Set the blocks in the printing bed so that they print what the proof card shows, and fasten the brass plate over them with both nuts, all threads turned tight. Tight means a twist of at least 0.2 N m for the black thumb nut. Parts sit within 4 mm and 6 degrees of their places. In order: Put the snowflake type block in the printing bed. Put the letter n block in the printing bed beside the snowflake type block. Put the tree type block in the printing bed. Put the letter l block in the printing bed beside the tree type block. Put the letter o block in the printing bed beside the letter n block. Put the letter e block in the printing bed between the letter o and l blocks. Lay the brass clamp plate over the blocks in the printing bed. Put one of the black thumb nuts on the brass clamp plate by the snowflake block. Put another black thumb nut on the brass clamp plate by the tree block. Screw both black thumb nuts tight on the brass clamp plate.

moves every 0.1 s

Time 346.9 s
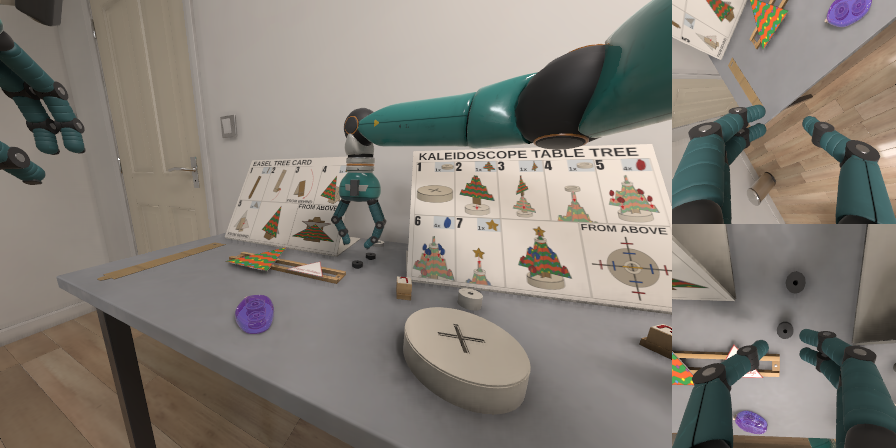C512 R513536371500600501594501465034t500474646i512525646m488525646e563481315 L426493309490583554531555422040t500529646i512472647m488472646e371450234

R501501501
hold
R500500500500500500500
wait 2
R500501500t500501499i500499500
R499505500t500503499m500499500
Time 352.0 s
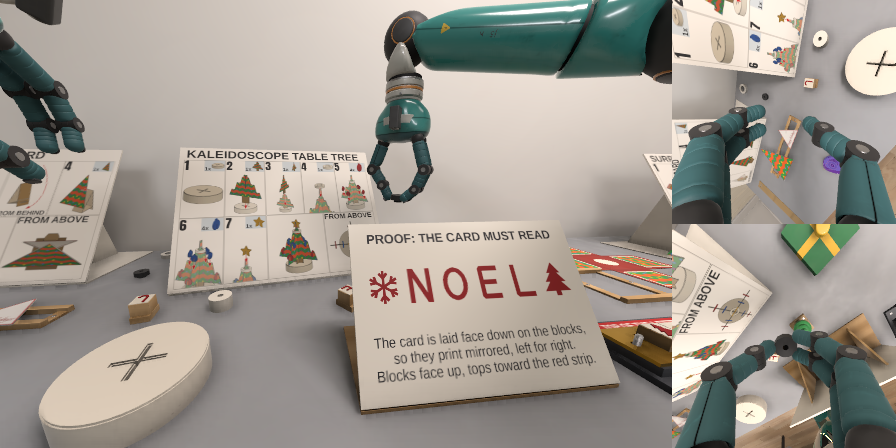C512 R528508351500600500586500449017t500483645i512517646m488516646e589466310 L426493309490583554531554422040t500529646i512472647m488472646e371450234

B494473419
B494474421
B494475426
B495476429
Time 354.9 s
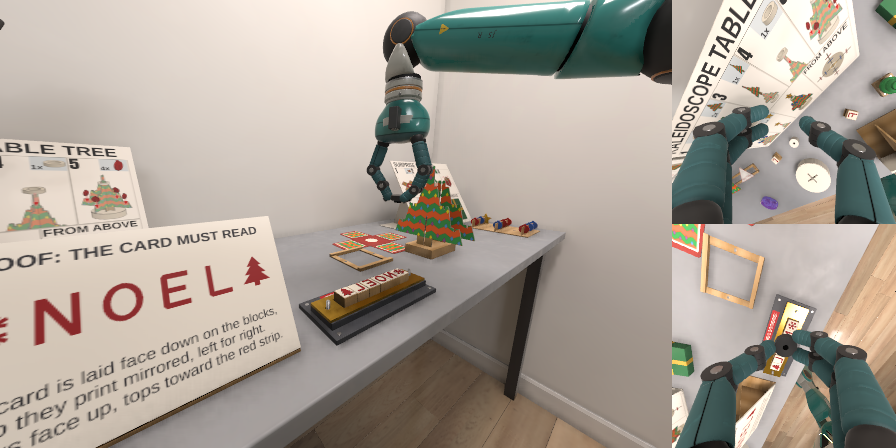C512 R528508351500600500586500449017t500483645i512517646m488516646e589466311 L381484315474595519596528493034t500526646i512475647m488475647e372449237

L450506465494481495500e491500474
L451506465494481495500e493498474
L451507465493482495500
L451505466493482496500
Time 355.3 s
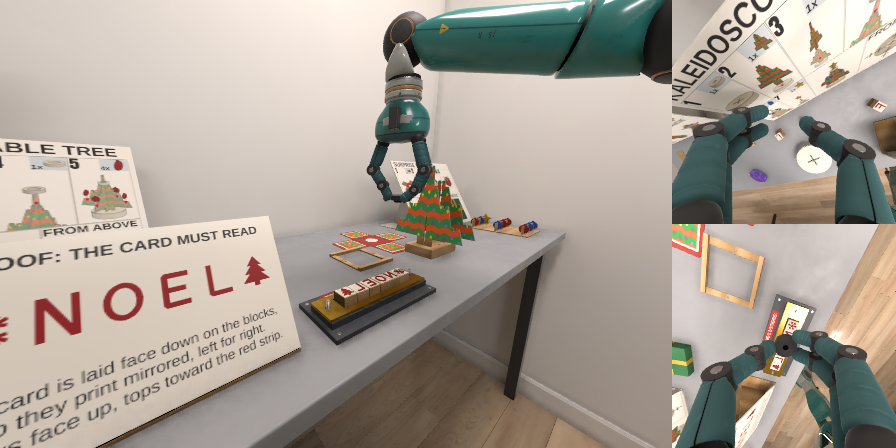C512 R528508351500600500586500449017t500483645i512517646m488516646e589466311 L359486300479598504596520518034t500526646i512475647m488475647e369449225

L450507465493481497500
L451508465493482498500
L451507465493482499500
L451507465493482500500
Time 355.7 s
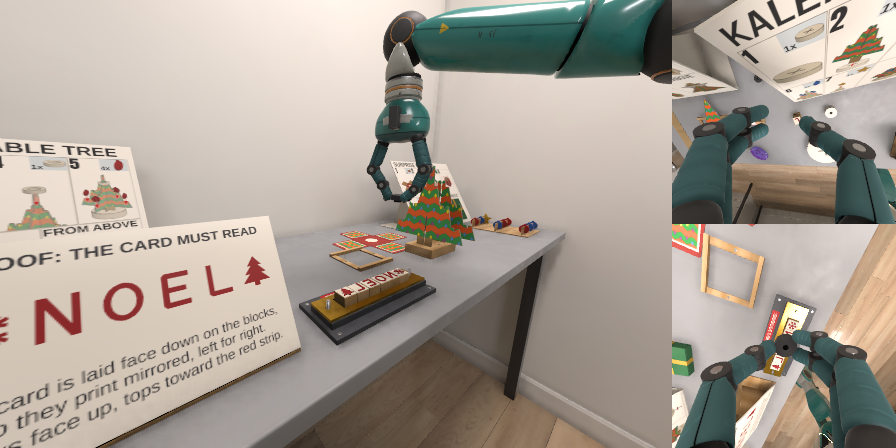C512 R528508351500600500586500449017t500483645i512517646m488516646e589466311 L338490284485598488589519542034t500526646i512475647m488475647e368450221

L450511466493481500500
L452517468494482500500
L457529475497483500500
L462540482501484499500
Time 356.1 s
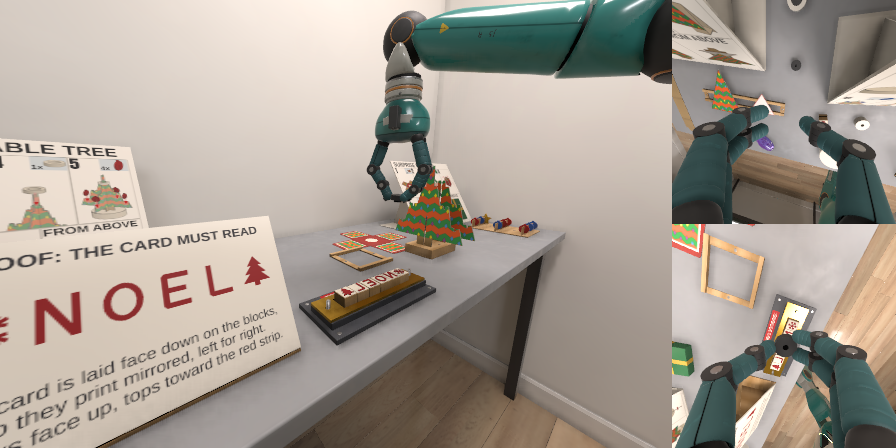C512 R528508351500600500586500449017t500483645i512517646m488516646e589466311 L318498270491597477574522563034t500526646i512475647m488475647e368453224

L474550493506488499500
L485557502510492498500
L494556508512495498500
L499550511512497498500
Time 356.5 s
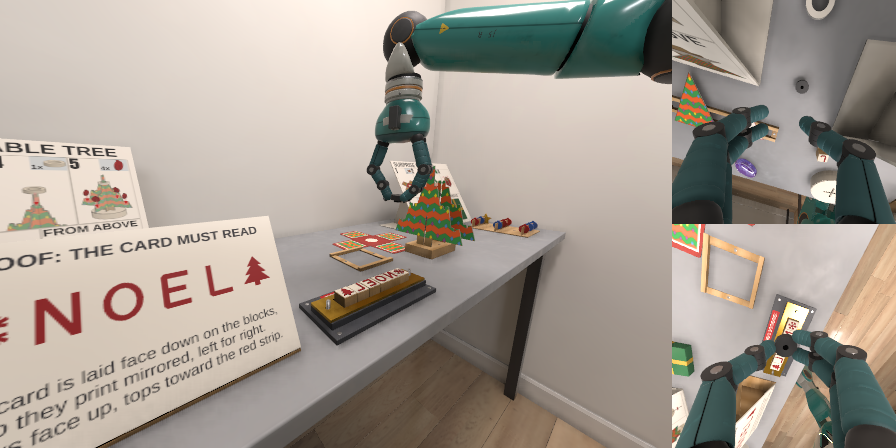C512 R528508351500600500586500449017t500483645i512517646m488516646e589466311 L310521269498599488565511575034t500526646i512475647m488475647e366462225

L502538510510498498500
L502528508507499499500
Rt500507498i500495499m500491497 L501516505504499499500
L501508503
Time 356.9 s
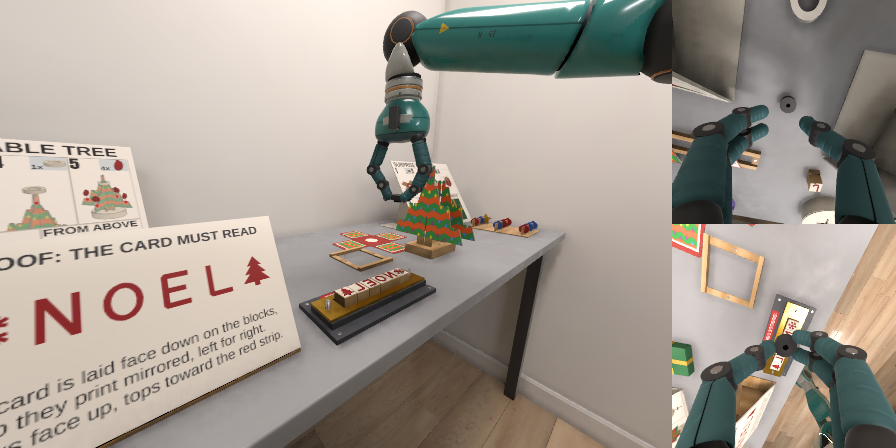C512 R528508351500600500586500449017t500483645i512517646m488516646e589466311 L311534273500600499564501577034t500526646i512475647m488475647e366466224

L500503501502500500500
hold
hold
hold
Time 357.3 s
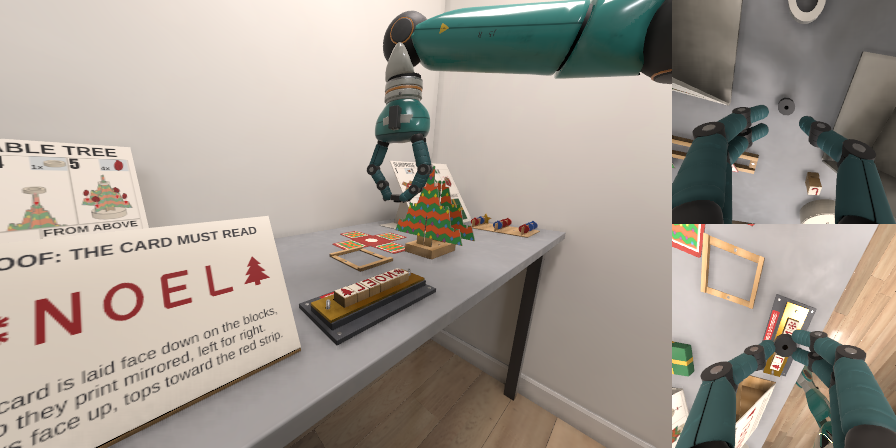C512 R528508351500600500586500449017t500482646i512517646m488516646e589466311 L311535274500600501564500577034t500526646i512475647m488475647e365467223

hold
L501505502500499500500t500499500i500501500m500501500
L502511503
L502518503500499500500e501504505
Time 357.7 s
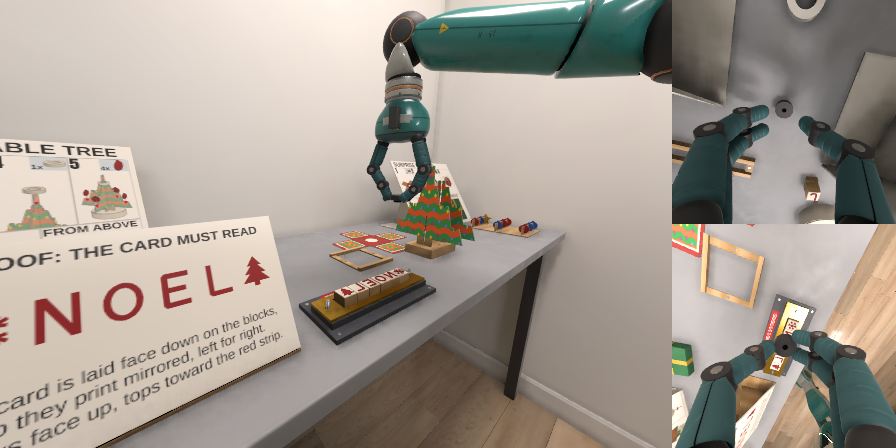C512 R528508351500600500586500449017t500482646i512517646m488516646e589466311 L311538274500600500563500578032t500525646i512476647m488476646e365468224

L502521502500498500500
L501519502
L501516500t500496500i500505500m500504500
L500509500t500495500m500510500
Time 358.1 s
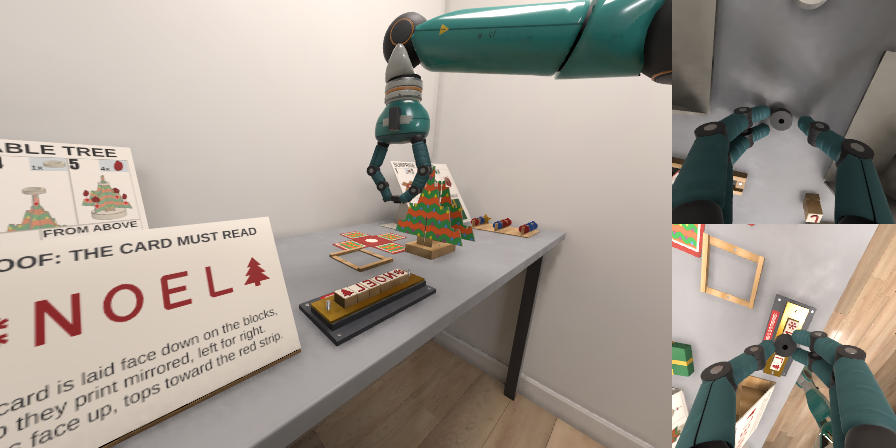C512 R528508351500600500586500449017t500482646i512517646m488516646e589466310 L312546275500600500561500579029t500523646i512478647m488477646e366471225

L500504500t500495500i500505500m500506500
Lt500495500i500506500m500505500
Lt500495500i500505500m500504500
Lt500498499i500502499m500502499
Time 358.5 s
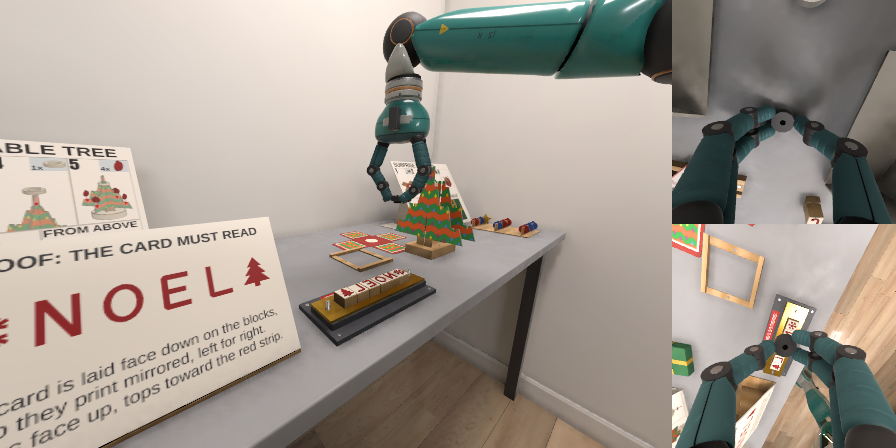C512 R528508351500600500586500449017t500482646i512517646m488516646e589466310 L312546275500600501561500579019t500519646i512483647m488483647e366471226

Lt500495498i500503499m500504499
R500501500 L500499500t500492496i500505497m500506497
R501506500500502500500 L500494500m500506498
R503514499500506500500 L500487500t500492497i500507498m500507498
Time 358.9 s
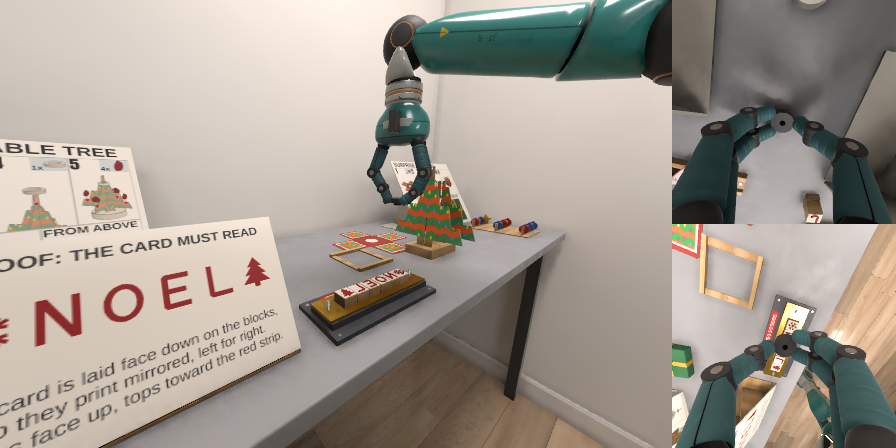C512 R528509351500600500585500448017t500482646i512517646m488516646e589466310 L312545275500600500561500579017t500518645i512483646m488484646e366471225

R507526499500511500500 L499475500500501500500
R509537499500515501500 L499463500500502500500
R510542498500517501500 L497451498500504500500i500506498
R510541498500517500500 L495442496499507500500
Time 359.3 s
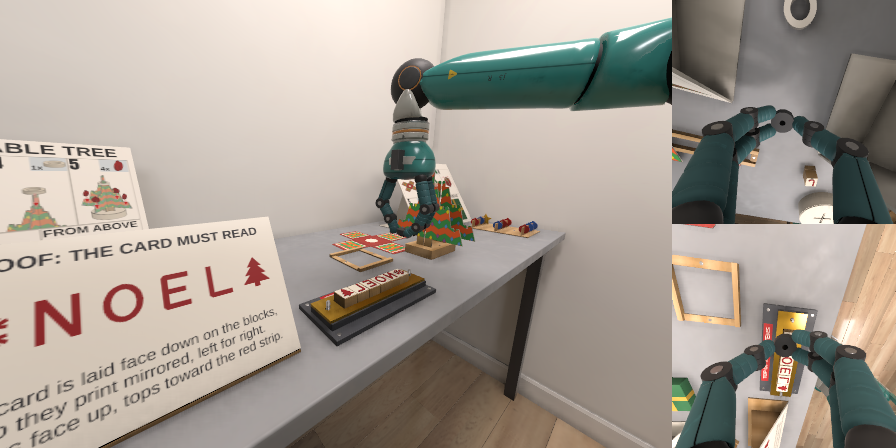C512 R532524351500600500573500431017t500482646i512517646m488516646e593473309 L311530274500600501564500577017t500518645i512483646m488484646e366464223

R508533498500514500500 L495439496499509500500
R505523499500510500500 L496439497500509500500
R503513499500506500500 L501440499500509500500
R502507500 L509443502499511500500
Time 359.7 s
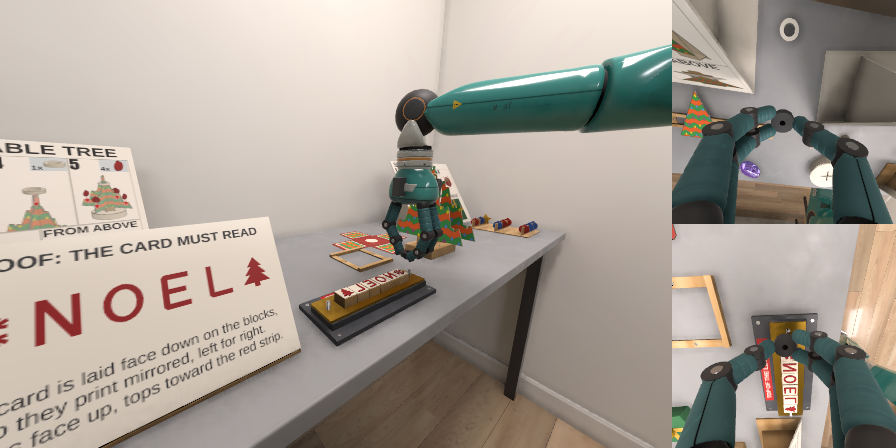C512 R534535350500600500560500420017t500482646i512517646m488516646e596477307 L310500273500600501575500566017t500518645i512483646m488484646e367456226

R501503500500501500500 L523450509499512499500
L537458516500513499500
L547472520500512500500
L553484522500511500500
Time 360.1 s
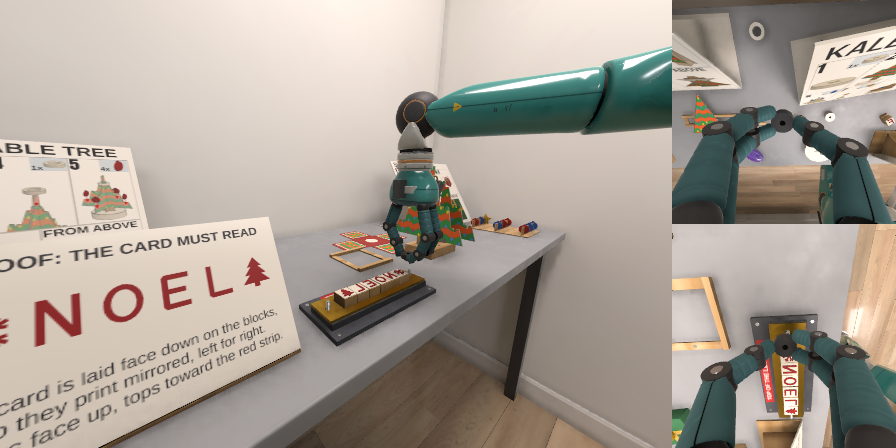C512 R535535350500600500560500420017t500482646i512517646m488516646e596478307 L327484280499600500586500551017t500518645i512483646m488484646e368450222

L556493525500511499500
L557498526500510499500
L557500526499509499500
L557500525500509499500e503496510
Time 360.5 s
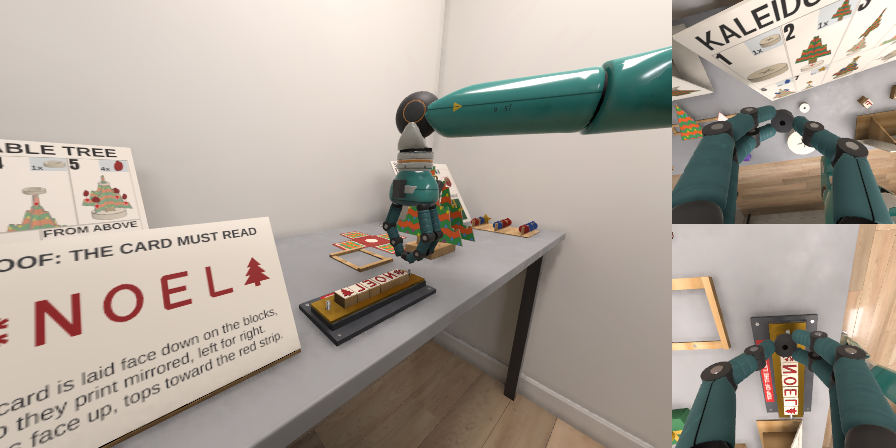C512 R535535350500600500560500420017t500482646i512517646m488516646e596478307 L351483291499600500593501537017t500518645i512483646m488484646e368449222

L558500526500510499500e504497515
L557499525500510499500
L557500526500509499500
L557500526500509499500
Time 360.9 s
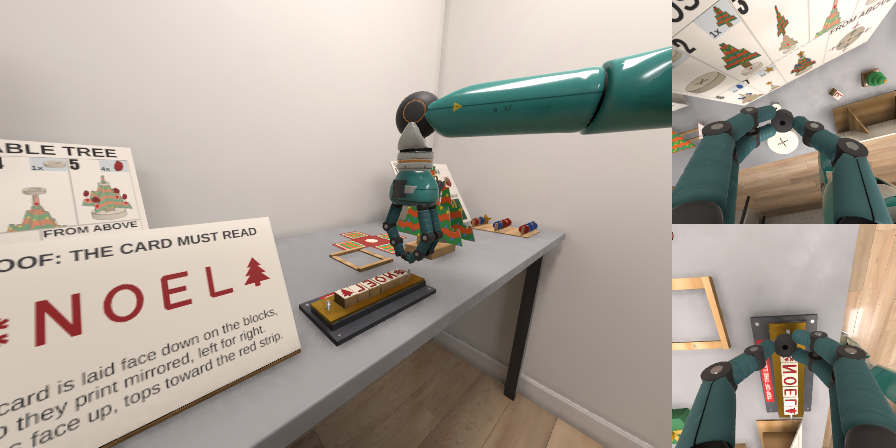C512 R535535350500600500560500420017t500482646i512517646m488516646e596478307 L373483301499600500597501525017t500518645i512483646m488484646e370449230

L557499525500510499500
L556499525500510499500e514498532
L556500525500509499500
L557500524500510499500
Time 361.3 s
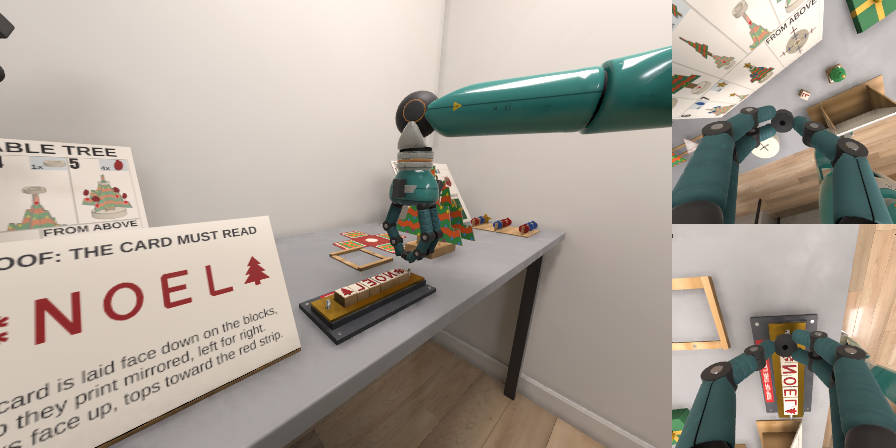C512 R535535350500600500560500420017t500482646i512517646m488516646e596478307 L401482313500600500600500509017t500518645i512483646m488484646e376448245

L557500523500510499500e523491532
L556501522500510500500
L557503521501510500500
L559506520500511499500
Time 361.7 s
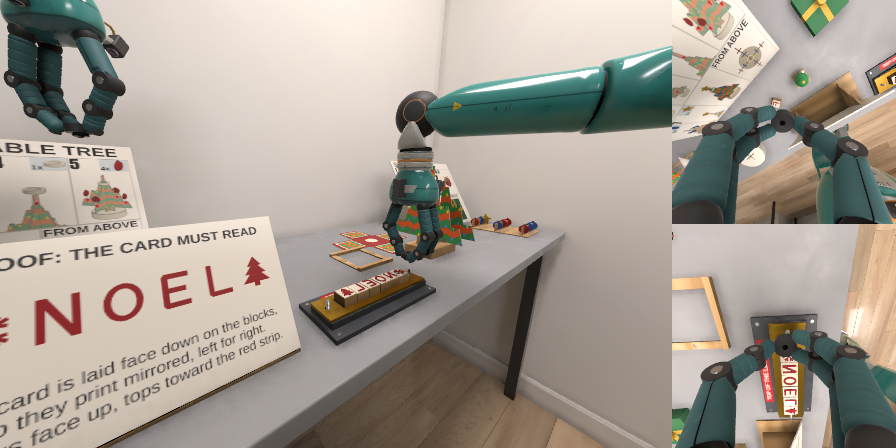C512 R535535350500600500560500420017t500482646i512517646m488516646e596478307 L426483323499600500600500494017t500518645i512483646m488484646e387446260

L559506518500511499500
L559508516501512500500
L559509514501512500500
L559511512500512499500e538502525
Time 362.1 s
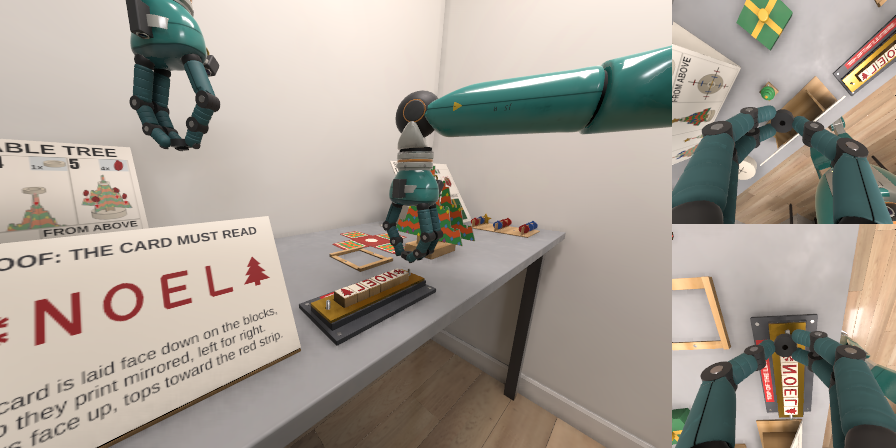C512 R535535350500600500560500420017t500482646i512517646m488516646e596478307 L452486330500600500597500476017t500518645i512483646m488484646e402447274

L559512511500512499500e541501523
L559513510501512500500
L558517508501514500500t500493498m500508497
L556523505500515499500
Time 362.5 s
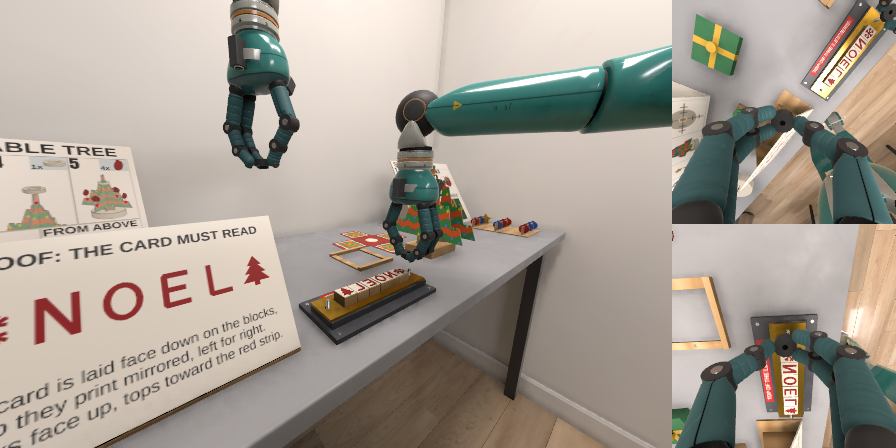C512 R535535350500600500560500420017t500482646i512517646m488516646e596477307 L474492334500600500591500459017t500518645i512483646m488484646e421449284

L549531500500516499500
L543539493501517500500
L533547487501517500500
L524551482500517499500
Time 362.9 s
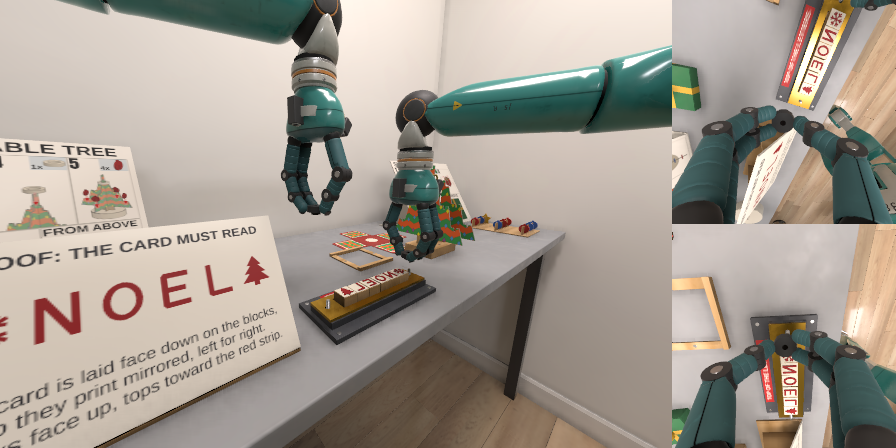C512 R535535350500600500560500420017t500482646i512517646m488516646e596478307 L493509332499600500578501438017t500518645i512484646m488485646e433457288

L514550479500516499500
L508547479500514499500
L504536483500511499500
L502526488500508500500
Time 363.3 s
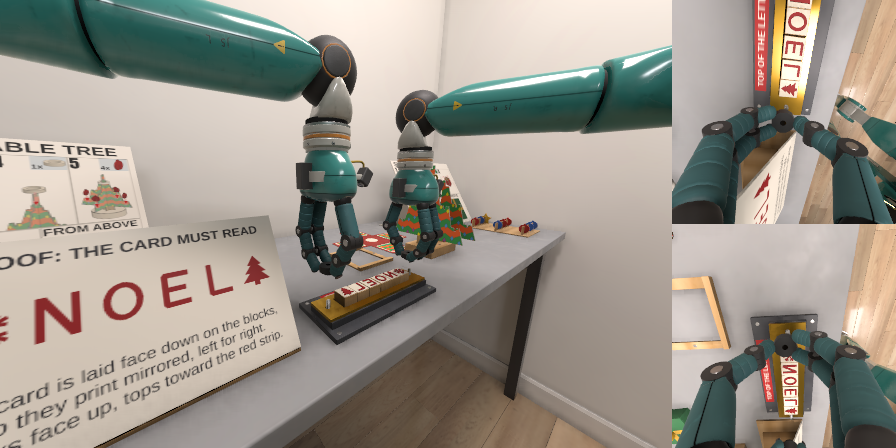C512 R535535350500600500560500420017t500482646i512517646m488516646e596478307 L498528324500600500563500423017t500518645i512484646m488485646e432468289

L500515493500504500500
L500508497500502500500
L500503499
Rt500509497m500492497
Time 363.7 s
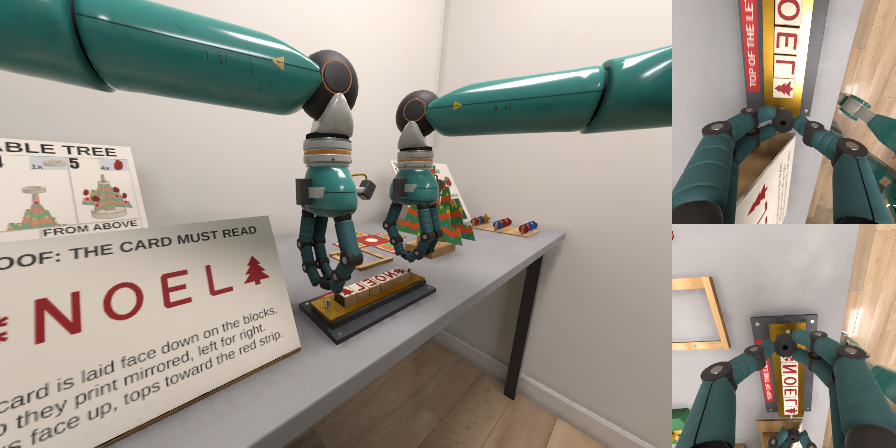C512 R535535350500600500560500420017t500482646i512517646m488516646e596478307 L498533322500600500560500420017t500518645i512484646m488485646e431470289

hold
hold
hold
R502504499500486500500 L499504500500487500500
R503507498499472500500 L499508500501474499500
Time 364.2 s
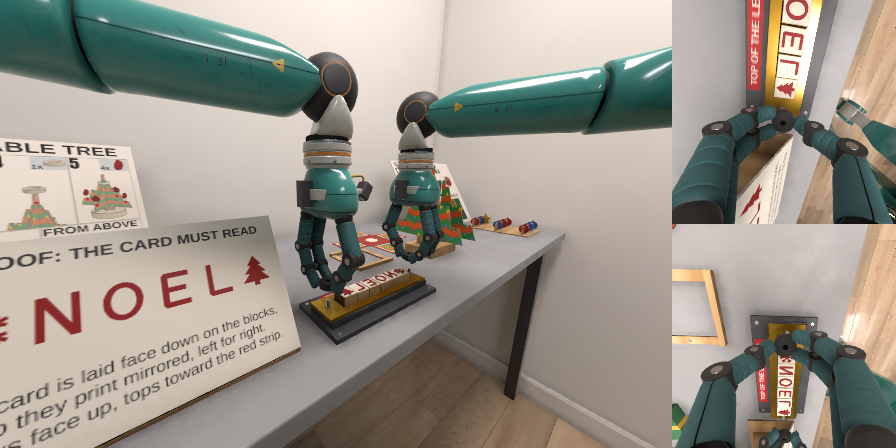C512 R535535350500600500566500425017t500482645i512517646m488516646e596478307 L498533322500600500566500425017t500518645i512484646m488485646e431471289

R503507498499467499500 L499508500501468500500
R500504499500470500500 L500504500500470500500
R499503500500480500500 L500503500500480500500
R500503500500490500500 L500503500500490500500
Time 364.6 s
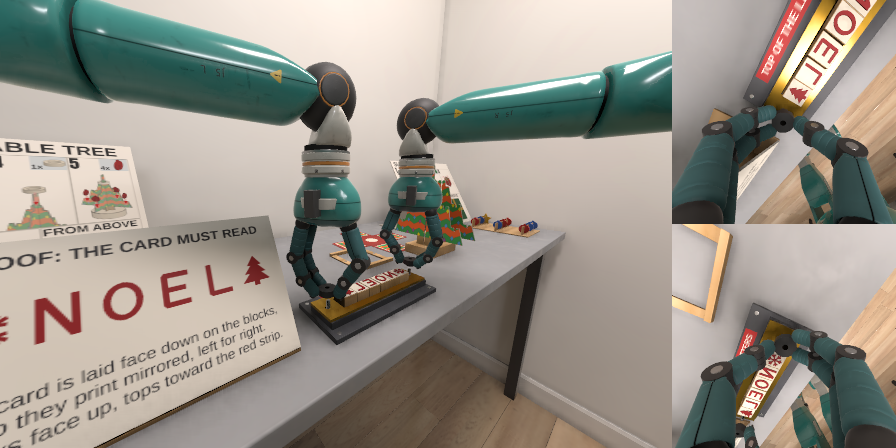C512 R535538349501600499591499459017t500482645i512517646m488516646e596478307 L498536322500600501591500458017t500518645i512484646m488485646e430472289

R500503500 L500503500
R500503500 L501503500
R500503500500500500500 L500503500500500500500
R500503500 L500503500
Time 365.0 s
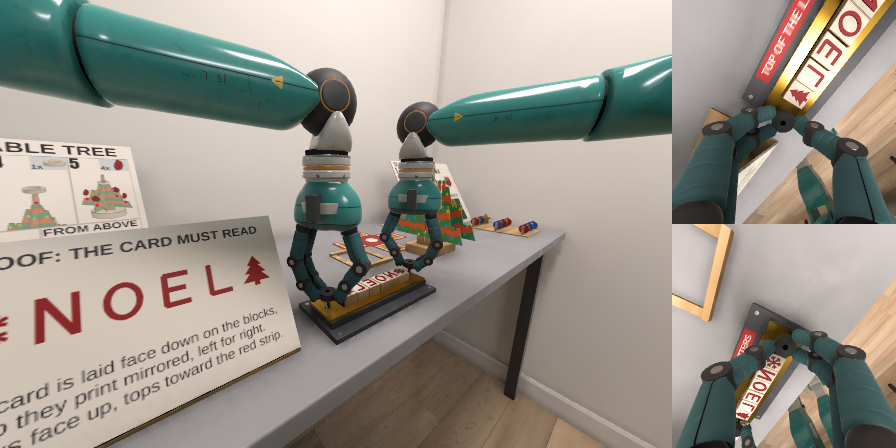C512 R535539349501600499592499461017t500482645i512517646m488516646e596479307 L498537322500600501592500460017t500518645i512484646m488485646e431473289

R500504500 L500504500
R500504500 L500505500
R500504500 L500504500
R500504500 L500503500
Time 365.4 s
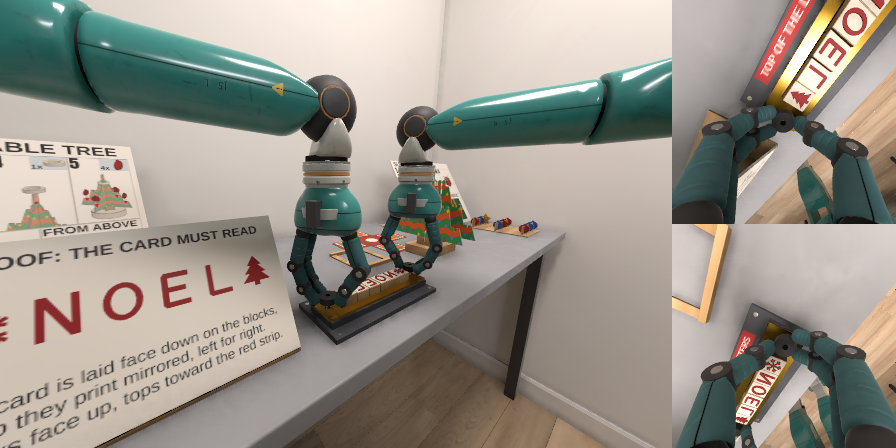C512 R535541349501600499592499461017t500482645i512517646m488516646e596480307 L498539322500600501592500460017t500518645i512484646m488485646e431474288

R500503499 L500503500
R500502500 L500503500
R501502500
hold
L500502499
hold
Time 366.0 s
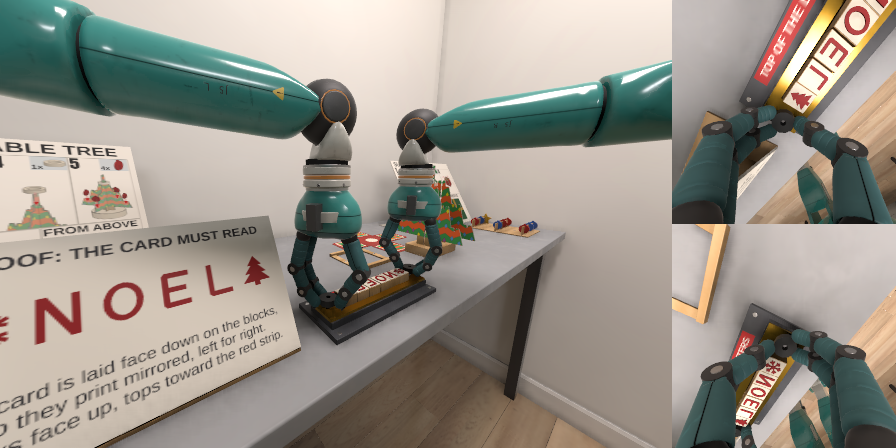C512 R535542349500600499592499461017t500482646i512517646m488515646e596480307 L498540322500600501592500460017t500518645i512484646m488485646e431475289

hold
R500501500500509500500t500511496i500494498m500491497 L500501499500509500500t500489497i500507498
R500501500500518500500t500517493i500490496m500487495 L499501500500518500500t500483493i500512496m500513495
R500501500500523500500t500518492i500489496m500486494 L499501500500523500500t500479490i500516494m500516493
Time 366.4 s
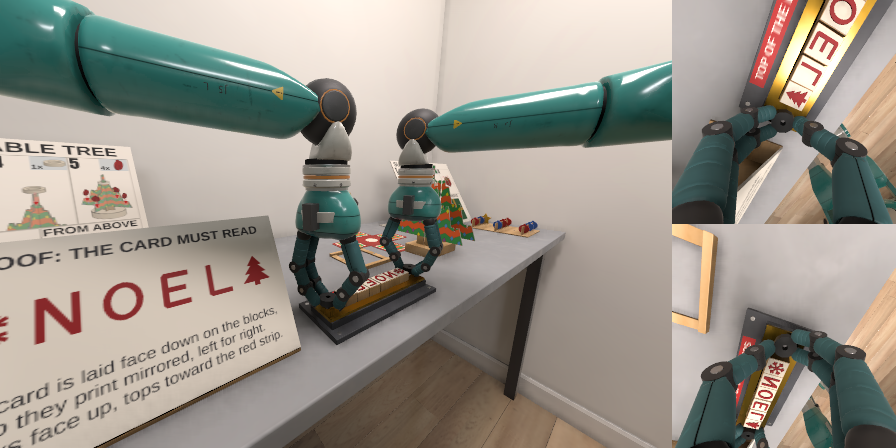C512 R535542349500600499584499446016t500483645i512516646m488515646e596480307 L498540322500600501583500445016t500518645i512484646m488485646e431474289

R500501500500526500500i500489496 L499501500500526500500t500479491m500516494
R500501500500525500500t500518492m500485494 L499501500500525500500t500480491i500515494
R500501500500521500500t500514494i500491497m500489496 L499501500500522500500t500485494i500512496m500512496
R500501500500512500500t500505498i500497499m500496499 L499501500500513500500t500495498i500504499m500504499
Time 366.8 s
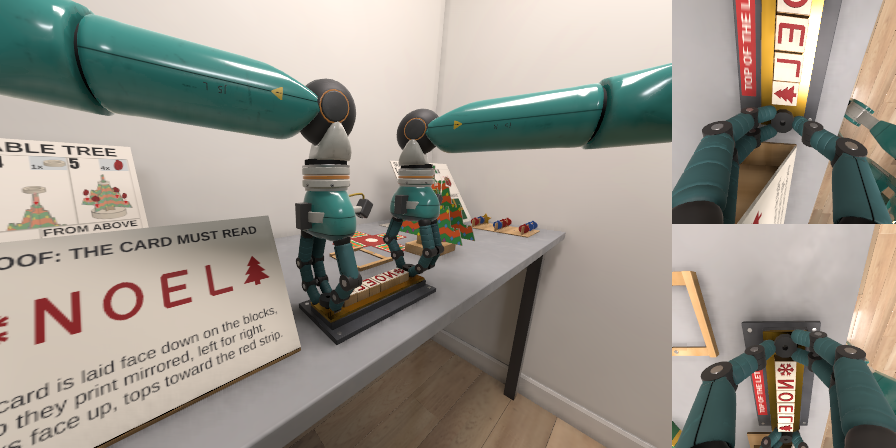C512 R535542350500600499561499421016t500483645i512516646m488515646e596481307 L498540322500600501560500420016t500517645i512484646m488485646e431474289

Rt500499500i500501500m500501500 Lt500501500i500499500m500499500
Rt500498500i500502500m500502500 Lt500502500i500498500m500498500
Rt500497500i500503500m500503500 Lt500503500i500497500m500497500
Rt500496500i500504500m500504500 Lt500504500i500496500m500496500
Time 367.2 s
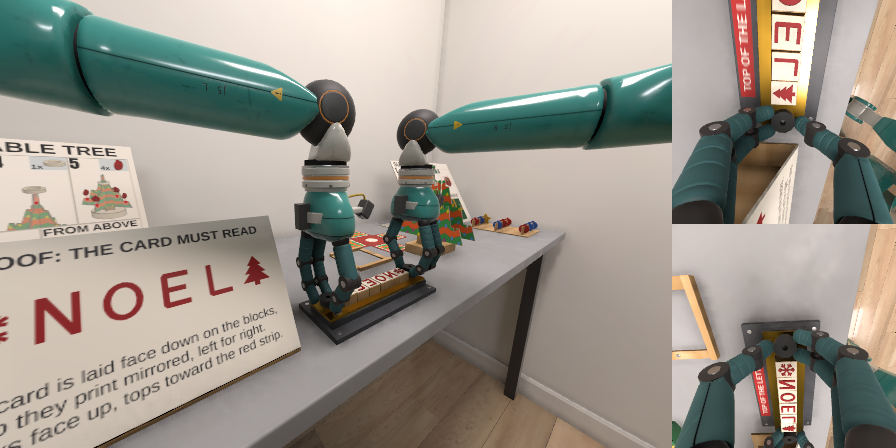C512 R535542349500600499560499420022t500480645i512519646m488518646e596481307 L498540322500600501559500419022t500520645i512481646m488483646e431474288

Ri500504500
R500500500500500500500m500503500 Lm500497500
Rm500502500 Li500498500m500497500
Rt500499500i500501500m500502500 Lt500501500
R500499500
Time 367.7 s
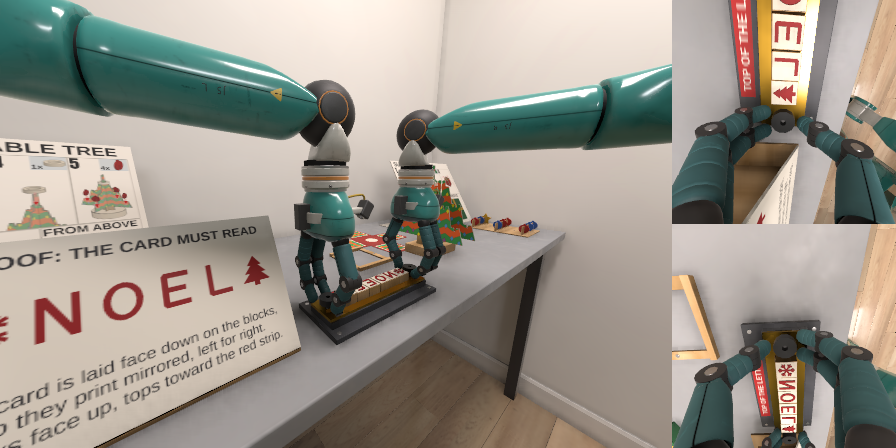C512 R535542349500600499560499420028t500477645i512522646m488522646e596481307 L497540322500600501559500419028t500523645i512478646m488478646e431474288

R500496500 L500496500m500499500
R500492500i500501500 L501492500
R499489501 L502489499
R499489503500498500500t500504500i500497500m500497500 L502490498500498500500t500497500i500504500m500503500
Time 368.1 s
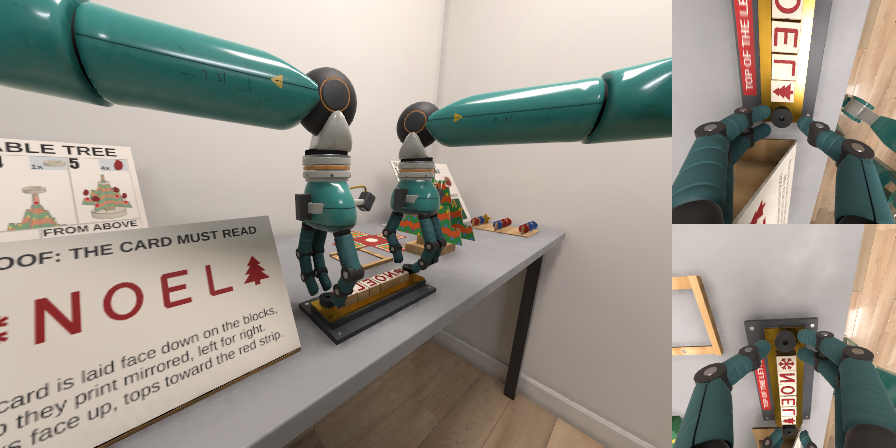C512 R535538350500600499561499420029t500476645i512523646m488522646e596480307 L498537321500600501560500420029t500524645i512477646m488478646e431473289

R499494503500488500500t500505500i500496500m500496500 L502494499500488500500t500496500
R499499500500477500500 L501498501500477500500t500496500i500505500m500504500
R499500499500472500500t500505500i500496500m500496500 L501500501500472500500t500496500i500505500m500504500
R500500499500471500500t500505500i500496500m500496500 L501500501500471500500t500496500i500505500
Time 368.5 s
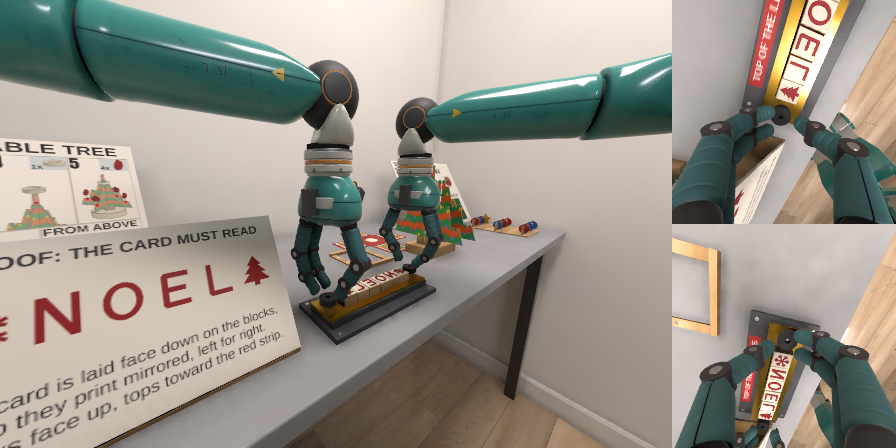C512 R535537350500600499580499440020t500481645i512519646m488519646e596479307 L498536321500600501580500439021t500520645i512482646m488482646e431472289

R500500499500471500500t500505500i500496500m500496500 L501500501500471500500t500496500i500505500m500504500e502497500
R500500499500471500500t500505500i500496500m500496500 L500500501500471500500t500496500i500505500m500504500
R499500499500471500500t500505500i500496500m500496500 L500500501500471500500t500496500i500505500
R499501499500471500500i500496500m500496500 L500501500499471500500t500496500i500504500m500504500
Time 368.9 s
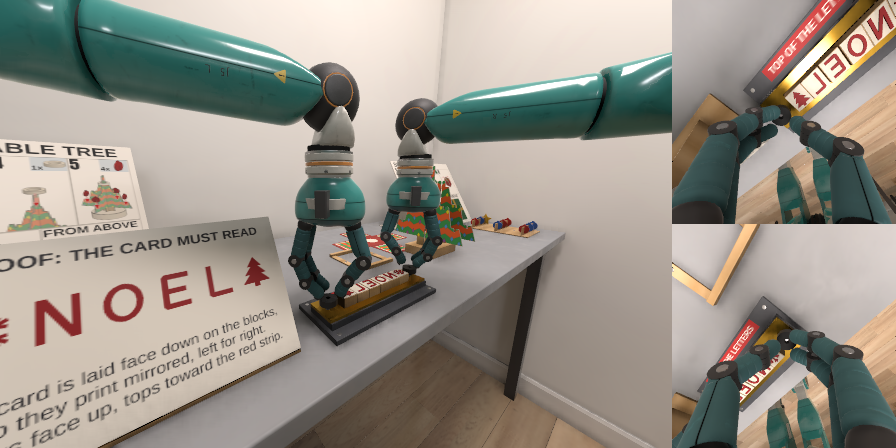C512 R535538349500600499599499486008t500488645i512514646m488514646e596479307 L499536322500600501599500484010t500514645i512488647m488486646e431472289

R500500499500471500500t500502500i500496500m500496500 L500500501500471500500t500496500m500504500
R501500499500471500500t500502499i500499500m500499500 L500500501500471500500
R500500499500471500500t500507497i500496498m500496498 L500500501500471500500t500498499i500502499m500501499
R500500500500471500500t500501500i500499500m500499500 L500500501500471500500t500494497i500506498m500504498
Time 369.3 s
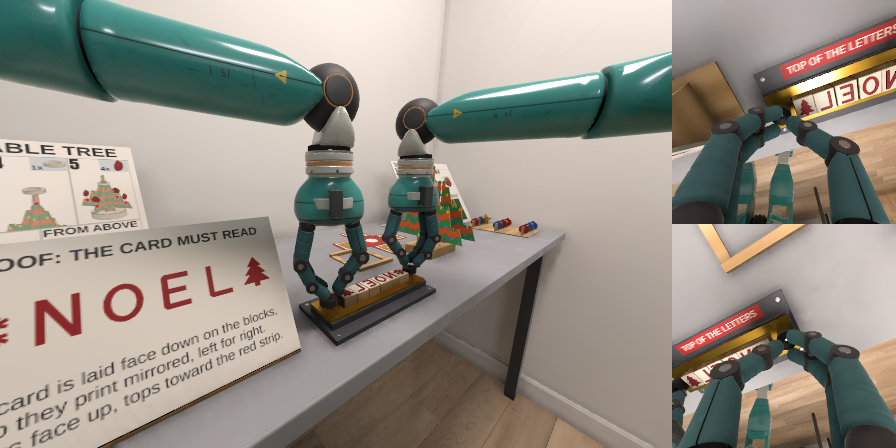C512 R535538349501600499596500529000t500493644i512510645m488510645e596479307 L499536322500600501596500528003t500511645i512491646m488489646e432472289

R500500500500471500500t500504499i500496499m500496499 L500500501500471500500t500499500i500501500m500501500
R501500500500473500500t500506497i500494498m500494498 L500500500500473500500t500496499i500503499m500503500
R500500499500483500500t500497501i500500501m500500501 L500500500500483500500t500493497i500505498m500506498
Lt500491496i500507497m500507497
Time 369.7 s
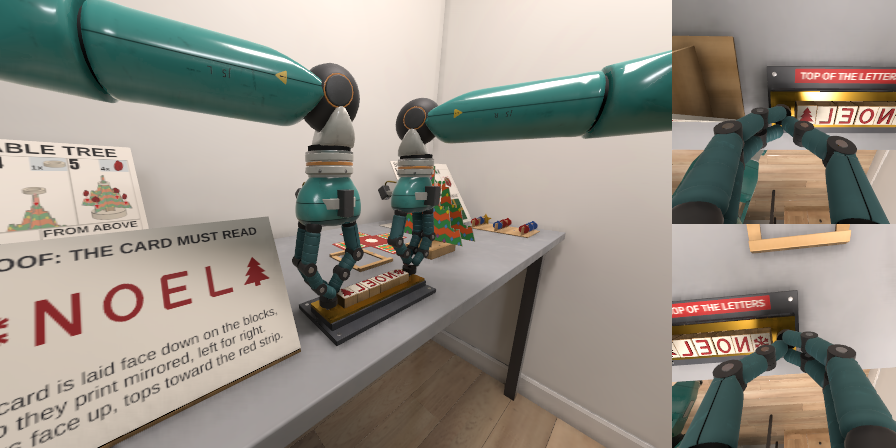C512 R535538349501600499582500558000t500494643i512507645m488507645e596478307 L499536322500600501582499557000t500505643i512495645m488494644e432472289

R500500500 Lt500504502i500496501m500498501
Li500495502
L500501500t500506503
R500504500 L500504500
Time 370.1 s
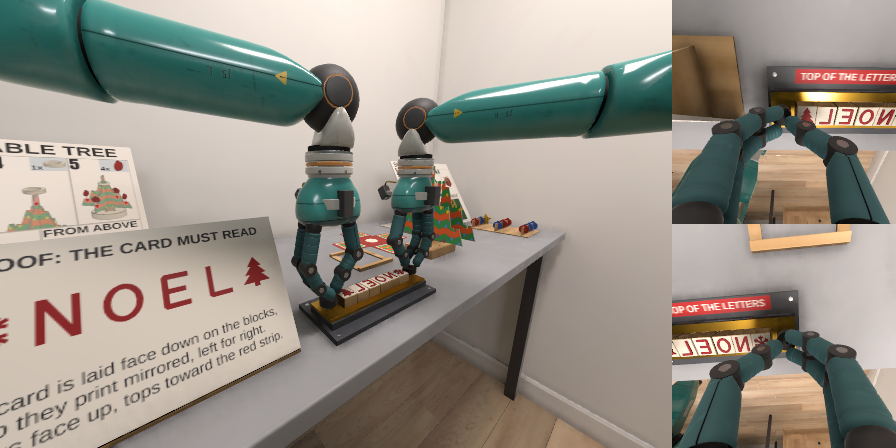C512 R535538349501600499582500558002t500490645i512509646m488509646e596478307 L499536322500600501583499556001t500509645i512491646m488491646e432472289

R500508500500504500500 L500508500500504500500m500499501
R500506501500525500500e500500500 L500506499500525500500
R499505501500547500500 L500505499500547500500
R500505502499558500500 L500505499500558500500
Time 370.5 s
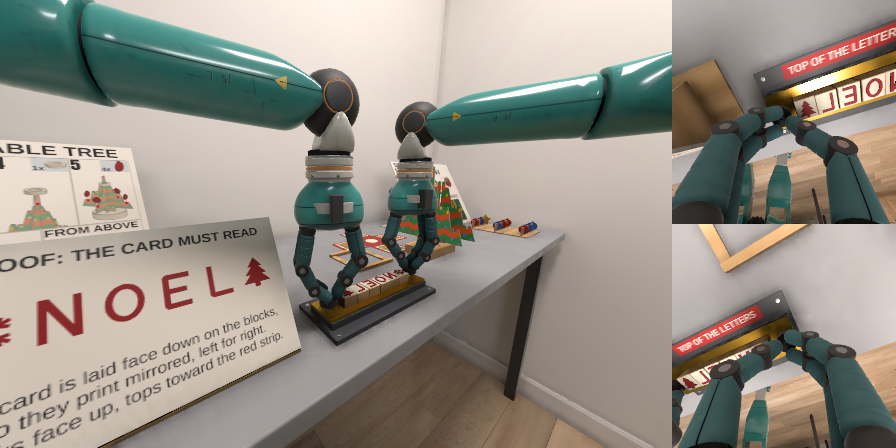C512 R535539350501600500599499515002t500490645i512509646m488509646e596478307 L499537322500600501599500514002t500510645i512491646m488492646e432473289

R500505502499560501500 L500505499500561500500
R500505502500561500500i500502501 L500505499500561500500
R500505501500561500500 L500505499500560500500i500500501m500497501
R500505501500560500500m500500501 L500505499500561500500m500497502
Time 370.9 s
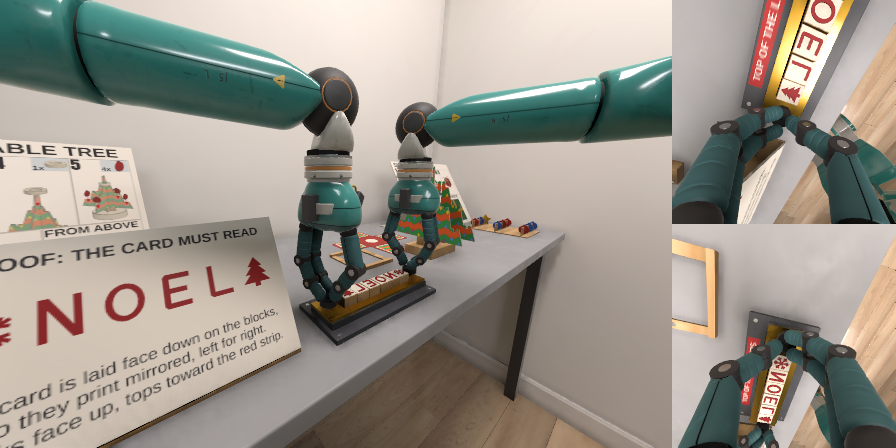C512 R535539350501600500573499431002t500490645i512509646m488510646e596480307 L498537322500600502573501431002t500510645i512491646m488492646e431473289

R501505501500560500500i500502501 L499505499500562500500i500499502
R501505501500560500500 L499505499499560500500m500497502
R501505501500561501500i500503501 L499505499499561500500
R501505501500561501500m500500501e502502499 L499505500499561500500m500496502
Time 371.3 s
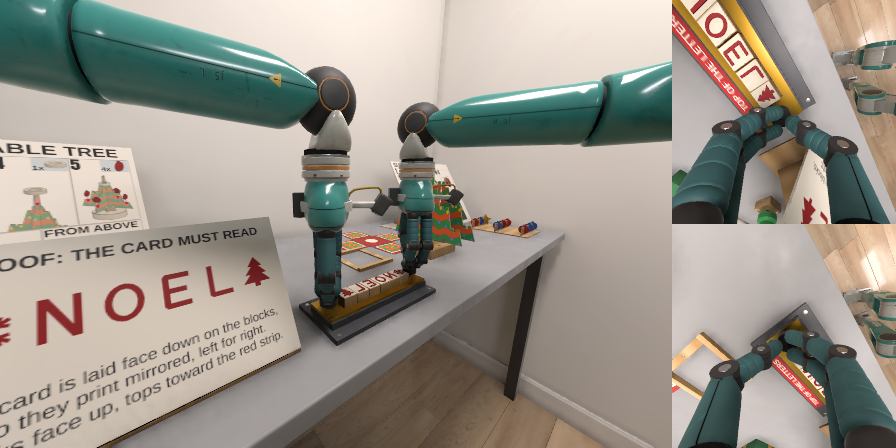C512 R536539351500600500504500400003t500490645i512509646m488510646e596481307 L498537321500600501502501400002t500510645i512491646m488491646e430472289

R501504500500556500500 L499505500500556500500
R500500500500535500500m500500501 L500501500500536500500
R500497501500509500500i500502501 L500497499499510500500
R499496501500478500500i500501501 L501496499499478500500
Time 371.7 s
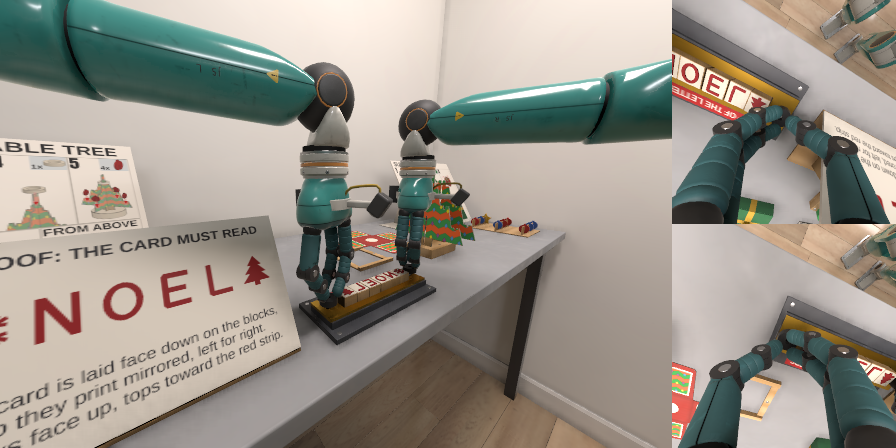C512 R536538350500600499454500411003t500490645i512511647m488510647e596481307 L497536321501600501453501412003t500510645i512490647m488489648e430472288

R498497500500454500500i500499500 L502497500500453500500m500499500
R498499499500443500500 L502499500500443500500i500500499m500501499e504496501
R498500500500440500500m500500499 L502500500499441500500m500502499
R499501500500440500500 L502501500499440500500m500502499
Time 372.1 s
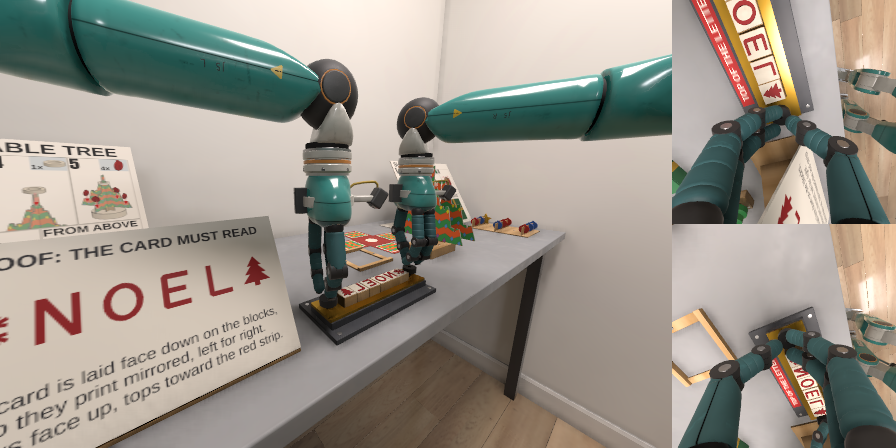C512 R535537350500600499540499409003t500490645i512510647m488510647e596480307 L498536321500600501539501408003t500510645i512490647m488489647e431471289

R499501499500440500500 L501501500499440500500
R499500498500441500500 L501500501500441500500
R499500498500440500500 L501500502500440500500
R499501498500440500500 L501501502500439500500
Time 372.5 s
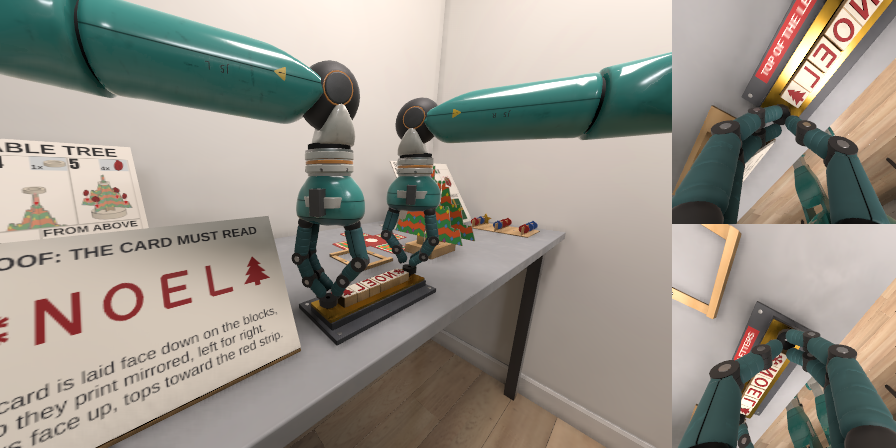C512 R535538350500600499597499474003t500490645i512510647m488510646e596479307 L499536322500600501596500473003t500510645i512490647m488490647e431471289

R499500498501440500500 L500501502500440500500
R500500498501440500500 L500500502500441500500
R501501499500444500500 L499501501500445500500
R501505499499465500500 L499505501500465500500
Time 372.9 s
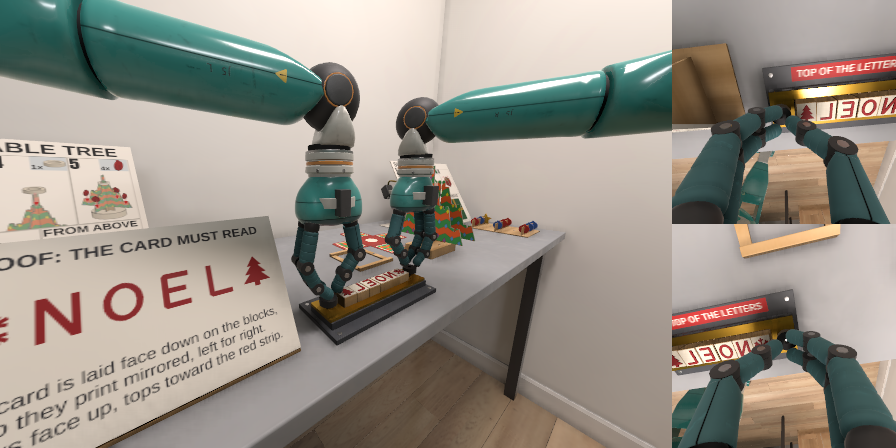C512 R535538349501600500588500548003t500490645i512510647m488510646e596478307 L499536322500600501589499546003t500510645i512490647m488490647e432471289

R500508500500492500500 L500508501500491500500
R500507501500523500500 L501506499500523500500
R499505501500547500500e498501501 L501505499500547500500i500501500
R499505502499558500500 L501505499500558500500
